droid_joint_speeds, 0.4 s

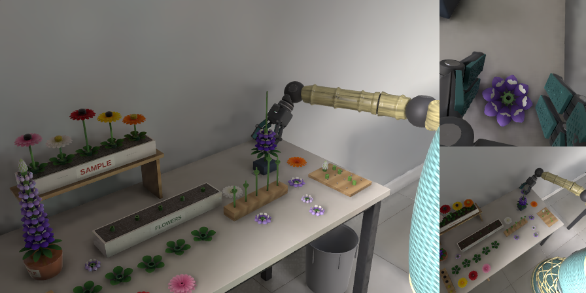R joints 78 26 101 61 119 71 -69, 947 -16 29, -8 70 -71, 99 11 0, 74. Torso joints 491. Camera -431 1015 863, 77 -46 -45, -52 -85 -2

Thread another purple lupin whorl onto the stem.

[0.00, 0.00, 0.00, 0.00, 0.00, 0.00, 0.00, 0.50, 0.000]
